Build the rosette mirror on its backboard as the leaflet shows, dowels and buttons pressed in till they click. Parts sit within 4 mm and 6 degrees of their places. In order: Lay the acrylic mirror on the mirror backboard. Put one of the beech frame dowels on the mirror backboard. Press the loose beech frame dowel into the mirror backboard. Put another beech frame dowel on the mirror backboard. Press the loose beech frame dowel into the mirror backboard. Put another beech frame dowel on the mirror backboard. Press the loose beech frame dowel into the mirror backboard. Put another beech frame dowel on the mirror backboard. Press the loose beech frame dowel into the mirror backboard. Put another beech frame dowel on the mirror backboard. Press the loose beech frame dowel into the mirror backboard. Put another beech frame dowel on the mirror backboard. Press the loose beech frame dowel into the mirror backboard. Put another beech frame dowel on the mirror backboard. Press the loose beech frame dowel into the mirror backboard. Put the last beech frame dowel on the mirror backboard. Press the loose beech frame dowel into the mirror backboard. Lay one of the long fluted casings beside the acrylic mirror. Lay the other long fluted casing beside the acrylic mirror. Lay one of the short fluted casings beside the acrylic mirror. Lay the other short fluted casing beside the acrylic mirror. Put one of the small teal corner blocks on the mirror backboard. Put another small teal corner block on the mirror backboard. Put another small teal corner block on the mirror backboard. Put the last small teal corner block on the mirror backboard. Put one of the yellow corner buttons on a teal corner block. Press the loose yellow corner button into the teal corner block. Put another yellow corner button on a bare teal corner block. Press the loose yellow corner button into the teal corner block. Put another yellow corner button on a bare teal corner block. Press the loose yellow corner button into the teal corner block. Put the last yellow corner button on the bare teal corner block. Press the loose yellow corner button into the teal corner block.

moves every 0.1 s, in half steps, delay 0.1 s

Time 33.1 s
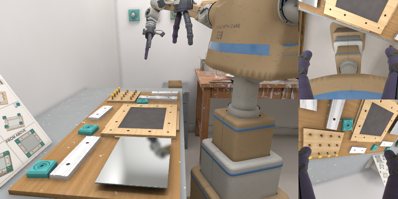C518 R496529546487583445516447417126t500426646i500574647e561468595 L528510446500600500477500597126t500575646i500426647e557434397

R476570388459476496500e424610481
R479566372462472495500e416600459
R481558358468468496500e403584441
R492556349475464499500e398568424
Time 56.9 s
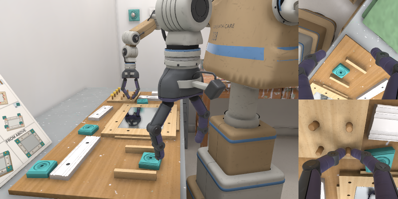C518 R472584523498599485599500485007t500488646i500512647e516485554 L512553338500600500416500446080t500548646i500452646e553465308

Rt500507496i500488494
Rt500510495i500483492
Ri500485493
hold
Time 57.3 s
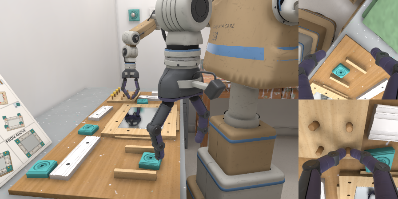C518 R472584523498599485599500485005t500489645i500510646e516485554 L512553338500600500416500446080t500548646i500452646e553465309

hold
R503488499
R503478499
R502466501
R504456495
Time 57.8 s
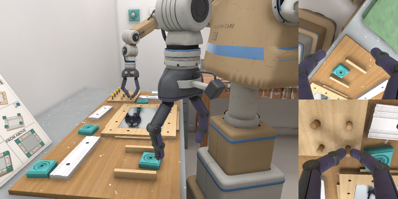C518 R472581523498599485599500485005t500489645i500510646e517483555 L512553338500600500416500446080t500548646i500452646e553465309

R509452469
R518454441
R524470415
R526486403
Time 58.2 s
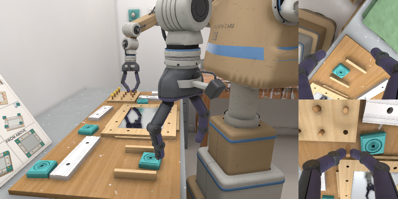C518 R474572516497599485599500485005t500489645i500510646e516479555 L512553338500600500416500446080t500548646i500452646e553465309

R527494398e462492448
R529496398
R531496394
R530498396
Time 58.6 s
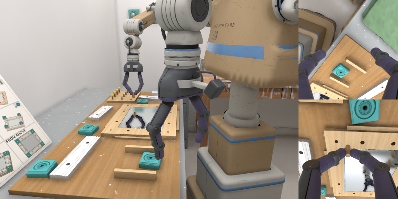C518 R479571494498599486599500485005t500489645i500510646e509478545 L512553338500600500416500446080t500548646i500452646e553465309

R528498396
R529498398
R529496398e475502413
R529496400e481498406
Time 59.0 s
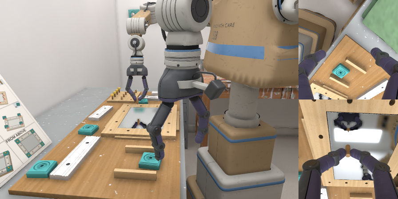C518 R486571468498599486599500485005t500489645i500510646e500479523 L512553338500600500416500446080t500548646i500452646e553465308

R529498398
R527498398 L501496503
R526498401
R527498399
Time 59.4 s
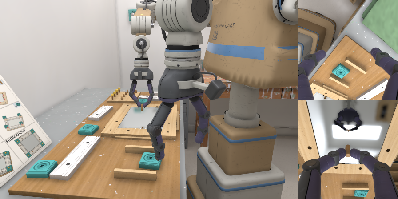C518 R491571445498599486599500485005t500489645i500510646e498480502 L512553338500600500416500446080t500548646i500452646e553465309

R527504406
R526508416
R518514441
R512518468
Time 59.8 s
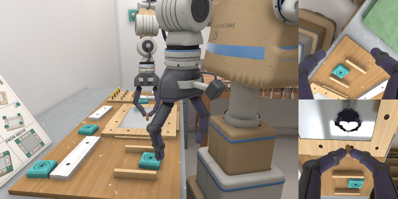C518 R496572427498599486599500485005t500489645i500510646e500482487 L512553338500600500416500446080t500548646i500452646e553465309

R505512489
hold
R501498503
hold
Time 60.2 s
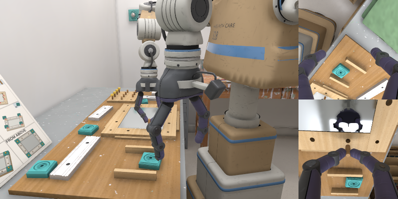C518 R497575422498599486599500485005t500489645i500510646e502485482 L512553338500600500416500446080t500548646i500452646e553465309

hold
hold
R503498505
R502498507
hold
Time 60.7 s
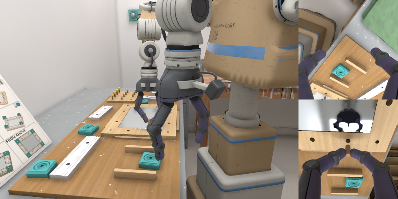C518 R497575422498599485599500485005t500489645i500510646e501485482 L512553338500600501416500446080t500548646i500452646e553465309

hold
hold
R501506503
R503514503
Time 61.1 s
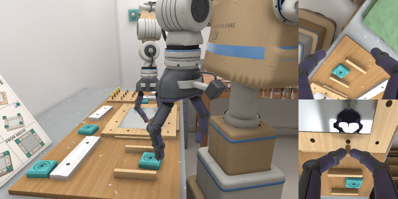C518 R497576423498599485599500485005t500489645i500510646e501485483 L512553338500600500416500446080t500548646i500452646e553465309

R503518505
R501520504
R501518503
R504514501t500507497i500489495
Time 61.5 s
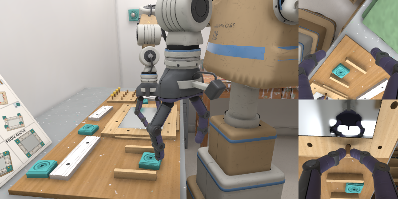C518 R497581423498599485599500485005t500489645i500510646e502488482 L512553338500600500416500446080t500548646i500452646e553465309

Rt500502499i500496499
Rt500499500i500501500
Rt500497500i500503500
hold
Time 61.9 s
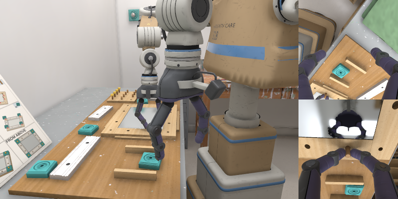C518 R497582423498599485599500485008t500487645i500512646e502489482 L512553338500600500416500446080t500548646i500452646e553465309

R501498503
R501496503t500501500
R501486503t500500501i500502500
R501478503t500499501
R501478503i500502501
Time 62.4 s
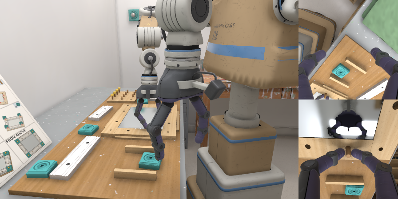C518 R497581423498599485599500485010t500486645i500513646e502489482 L512553338500600500416500446080t500548646i500452646e553465309

R502480501
Rt500499500
hold
hold
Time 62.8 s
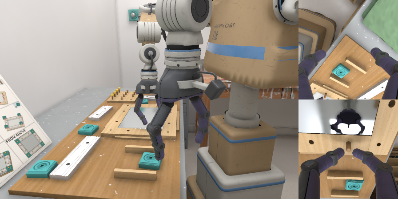C518 R497577423498599485599500485014t500485646i500515647e501486482 L512553338500600500416500446080t500548646i500452646e553465309

Rt500505500i500495500
R503496503
Ri500494500
Rt500505500i500494500
Rt500505500i500494500
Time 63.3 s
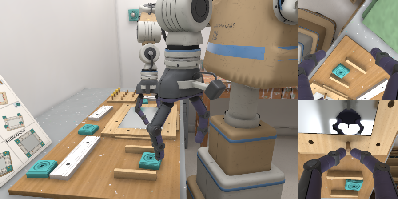C518 R497577423498599485599500485005t500489646i500511647e501486482 L512553338500600500416500446080t500548646i500452646e553465309

Rt500505500i500495500
R501502503t500502499i500496498
R501510503t500506497i500490495
R501514503t500504498i500493497
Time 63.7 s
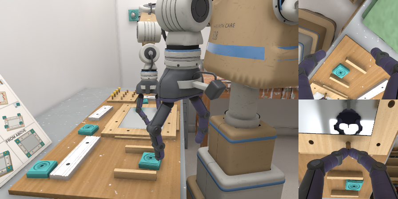C518 R497578423498599485599500485000t500493646i500507647e501487482 L512553338500600500416500446080t500548646i500452646e553465309

R501516503t500508497i500489495
R503516503t500511495i500483492
R503518505
Rt500511495
